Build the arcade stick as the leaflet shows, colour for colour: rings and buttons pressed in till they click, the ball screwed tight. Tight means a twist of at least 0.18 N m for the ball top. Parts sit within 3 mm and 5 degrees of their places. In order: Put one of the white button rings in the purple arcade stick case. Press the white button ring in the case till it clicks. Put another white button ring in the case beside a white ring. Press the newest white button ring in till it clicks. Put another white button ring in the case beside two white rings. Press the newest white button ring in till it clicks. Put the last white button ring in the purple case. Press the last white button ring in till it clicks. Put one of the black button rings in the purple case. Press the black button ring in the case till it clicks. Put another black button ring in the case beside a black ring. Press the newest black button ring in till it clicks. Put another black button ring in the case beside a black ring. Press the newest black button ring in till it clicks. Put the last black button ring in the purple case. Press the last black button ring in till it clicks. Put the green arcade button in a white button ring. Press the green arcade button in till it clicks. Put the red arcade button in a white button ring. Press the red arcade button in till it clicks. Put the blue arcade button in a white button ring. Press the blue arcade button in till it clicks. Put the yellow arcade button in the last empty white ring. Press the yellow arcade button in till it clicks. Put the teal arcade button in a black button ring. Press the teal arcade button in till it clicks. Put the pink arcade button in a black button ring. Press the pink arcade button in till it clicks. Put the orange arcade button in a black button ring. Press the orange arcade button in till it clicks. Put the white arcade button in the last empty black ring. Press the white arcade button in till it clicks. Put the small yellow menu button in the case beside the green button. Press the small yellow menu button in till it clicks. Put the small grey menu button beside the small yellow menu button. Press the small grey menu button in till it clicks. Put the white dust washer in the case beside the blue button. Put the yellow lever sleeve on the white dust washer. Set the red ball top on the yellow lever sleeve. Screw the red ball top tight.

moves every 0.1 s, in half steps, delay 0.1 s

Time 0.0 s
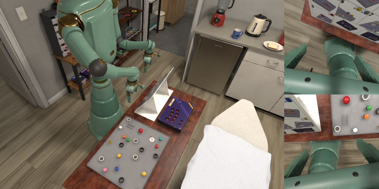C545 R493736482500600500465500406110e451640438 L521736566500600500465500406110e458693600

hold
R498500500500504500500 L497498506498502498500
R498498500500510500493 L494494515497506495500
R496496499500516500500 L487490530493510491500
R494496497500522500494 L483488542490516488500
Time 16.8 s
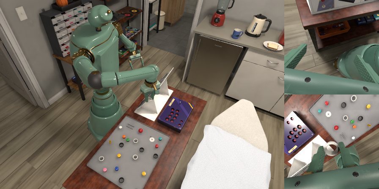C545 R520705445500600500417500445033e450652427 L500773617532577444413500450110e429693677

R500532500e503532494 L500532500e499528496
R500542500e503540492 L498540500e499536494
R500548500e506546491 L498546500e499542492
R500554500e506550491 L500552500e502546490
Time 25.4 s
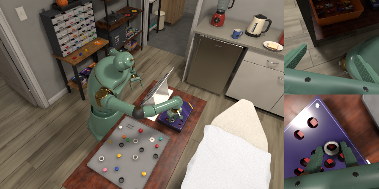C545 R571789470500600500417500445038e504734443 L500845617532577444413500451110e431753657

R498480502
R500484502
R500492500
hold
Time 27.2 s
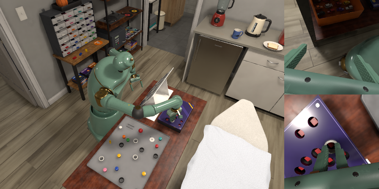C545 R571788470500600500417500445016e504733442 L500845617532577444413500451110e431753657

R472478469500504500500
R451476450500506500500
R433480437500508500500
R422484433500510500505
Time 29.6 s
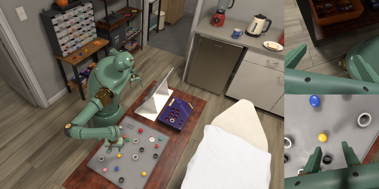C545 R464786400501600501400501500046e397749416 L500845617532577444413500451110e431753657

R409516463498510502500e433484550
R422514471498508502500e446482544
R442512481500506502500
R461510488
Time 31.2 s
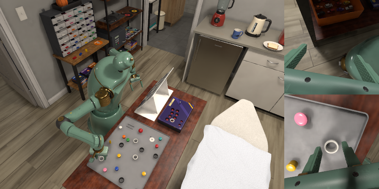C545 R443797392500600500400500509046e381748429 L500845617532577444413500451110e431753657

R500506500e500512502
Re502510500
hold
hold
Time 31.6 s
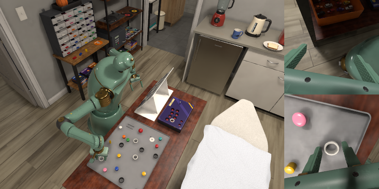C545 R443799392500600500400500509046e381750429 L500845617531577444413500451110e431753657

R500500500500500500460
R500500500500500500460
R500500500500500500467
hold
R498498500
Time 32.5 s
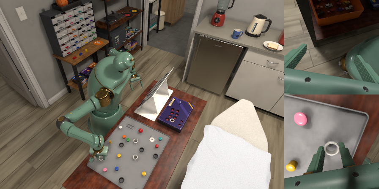C545 R443796393500600500400500508033e381749429 L500845617532577444413500451110e431753657

R500460500
R500466500
R500478500
hold
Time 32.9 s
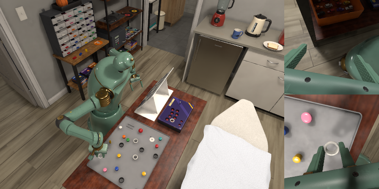C545 R443788392500600500400500509033e381745428 L500845617532577444413500451110e431753657

hold
hold
R512492504
R525482510e515504484
R542476519500502500500
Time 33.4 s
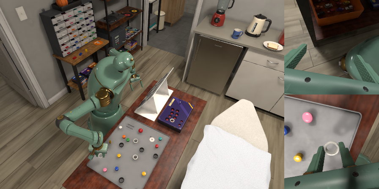C545 R444787393500600500400500509033e382745428 L500845617532577444413500451110e431753657

R557472525500504500500
R574472530500506500500
R584474534500508500500
R589478538500508498500
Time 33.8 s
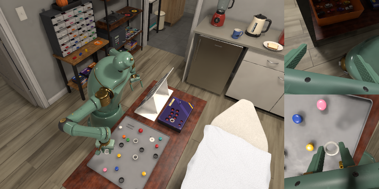C545 R456781398499600500401499511033e390744421 L500845617532577444413500451110e431753657

R591482539500508498500
R591484537500508498500
R591488539500508498500
R591492539500508498500
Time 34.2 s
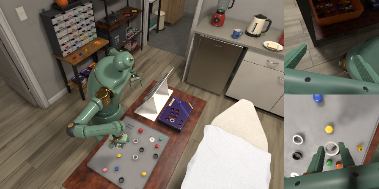C545 R476777406499600500402499518033e406742411 L500845617532577444413500451110e431753657

R591494539500508498500
R591494537500508498500
R591496539500508498500
R591500539500510498500e594490495
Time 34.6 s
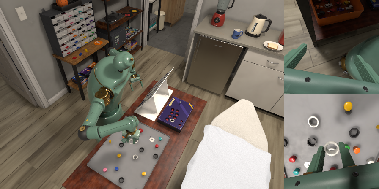C545 R495776414499600500403499524033e426741405 L500845617532577444413500451110e431753657

R591502537500510498500
R591502537500508498500
R591506539500508498500
R591510537498506498500
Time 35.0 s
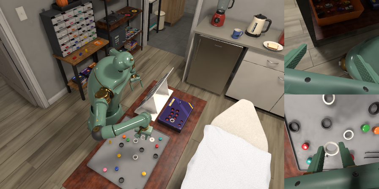C545 R515776422499600501405499531033e447739405 L500845617532577444413500451110e431753657

R589512536498506498500
R580514533500506498500
R565514526500504498500
R548512518
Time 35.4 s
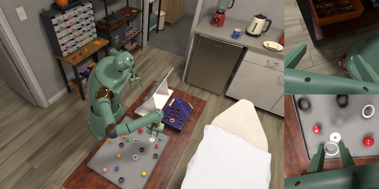C545 R534779431499600500406499535033e466740410 L500845617532577444413500451110e431753657

R531508511498502500500
R515504504
R504500501500500498500
hold
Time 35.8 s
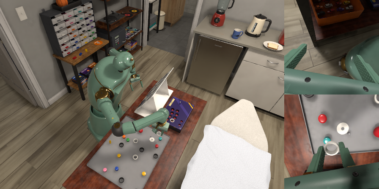C545 R542781434499600500407499537033e474740414 L500845617532577444413500451110e431753657

hold
B500500501
B501502510
B503505527
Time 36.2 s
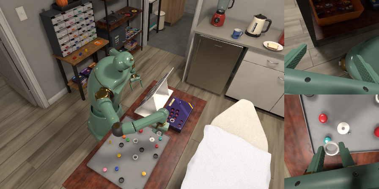C545 R542781434500600500407500536033e474740414 L500845617532577444413500451110e431753657

B506508544
B507510556
B507511561
B507511559
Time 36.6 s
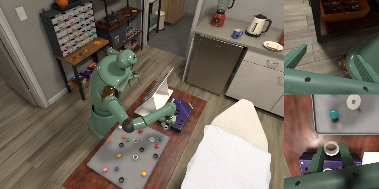C545 R559781451500600500403500525033e493740423 L495845628538577449420500441110e421753660

R500498500 B506510552
B505507538
B503504520
hold
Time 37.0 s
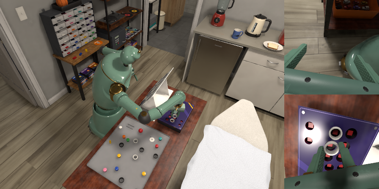C545 R576781477500600500401500510033e516740439 L487845642545577455429500429110e409753662

hold
hold
R498504498
R497510493
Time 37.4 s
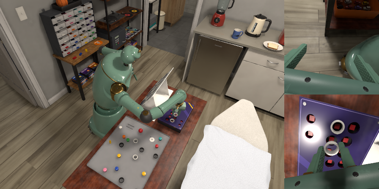C545 R577781479500600500400500509033e517740440 L486845643546577455430500428110e408753662

R497512493
R498510498
R498504500
hold
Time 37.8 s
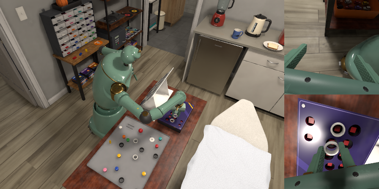C545 R577783477500600500400500509033e516742440 L486845643546577455430500428110e408753662

hold
hold
R500508500
R500516502
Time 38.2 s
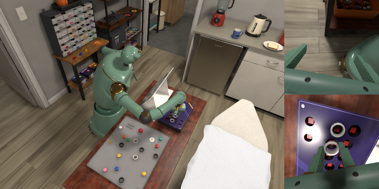C545 R577783477500600500400500509033e516742439 L486845643546577455430500428110e408753662

R500516502
R500512502
R498510500
R498508500
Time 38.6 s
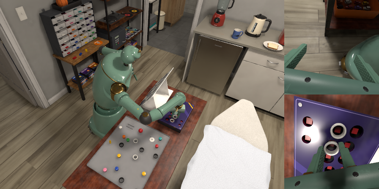C545 R577787478500600500400500509033e516744439 L486845643546577455430500428110e408753662

R500506500
hold
hold
R498500500
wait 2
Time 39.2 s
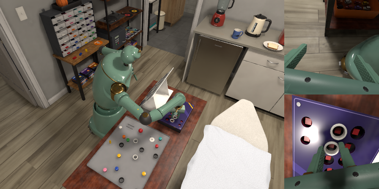C545 R577788478500600500400500509033e516744439 L486845643546577455430500428110e408753662

R500498500500500500514
R500498500500500500505
hold
hold
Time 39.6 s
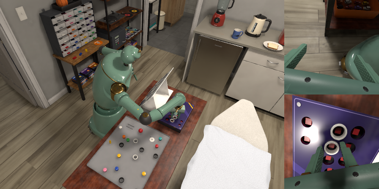C545 R577788478500600500400500509038e516744439 L486845643546577455430500428110e408753662

hold
R498492500
R498484500
R500486500
R500492500
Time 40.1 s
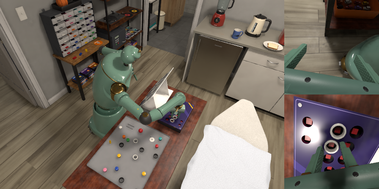C545 R577786478500600500400500509038e516744439 L486845643546577455430500428110e408753662

hold
hold
R500498502500500500478
hold
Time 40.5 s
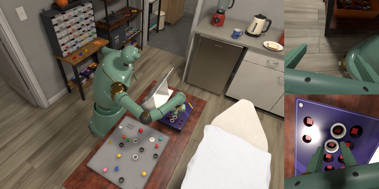C545 R577786478500600500400500509034e516743439 L486845643546577455430500428110e408753662

hold
R498500500
hold
R498506500
R500512500
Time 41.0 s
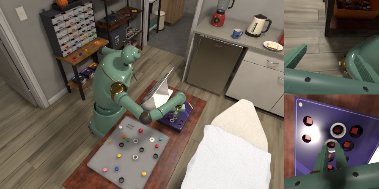C545 R577786478500600500400500509016e516743439 L486845643546577455430500428110e408753662

R500516500
R500514500
hold
hold
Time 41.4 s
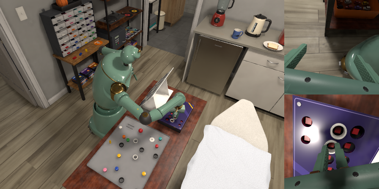C545 R577788478500600500400500509016e516744439 L486845643546577455430500428110e408753662

R496498497
R489486492
R467474479
R443470463500498500506
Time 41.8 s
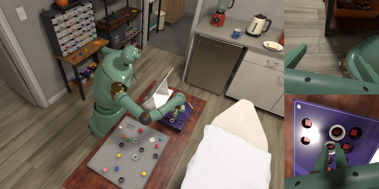C545 R575786477500600500400500509016e516744439 L486845643546577455430500428110e408753662

R425478450500496500500
R414484444500496500520
R408488441500496500500
R406492441500494502506
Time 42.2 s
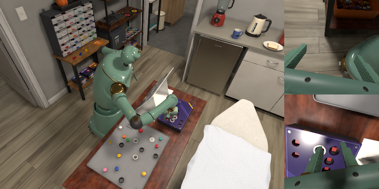C545 R559782466501600500400501507040e501742428 L486845643546577455430500428110e408753662

R406498439500494502500
R408500439502494502500
R406504439502494502500
R406506439500494502500
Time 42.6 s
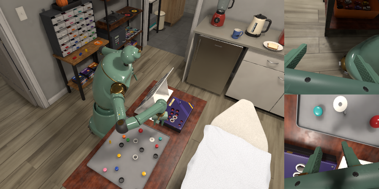C545 R539782453501600501400501502046e479742420 L486845643546577455430500428110e408753662

R406510441500494502500
R406514441500494502500
R406518439500496502500
R410520441500496502500
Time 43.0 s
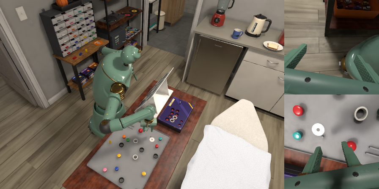C545 R519784440501600500400501498046e454742419 L486845643546577455430500428110e408753662

R421522449500496502500e409502526
R434522457500496502500
R452520468
R469514479
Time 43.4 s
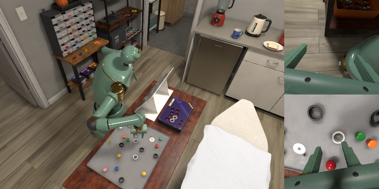C545 R504789429500600501400500495046e433742425 L486845643546577455430500428110e408753662

R485506490
R494502497
hold
hold
hold
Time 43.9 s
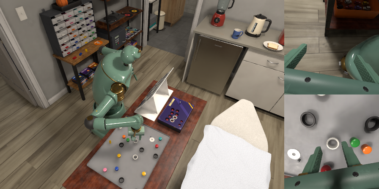C545 R501791427500600500400500495046e428742426 L486845643546577455430500428110e408753662

hold
hold
R502500500
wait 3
R498504502
R495512503
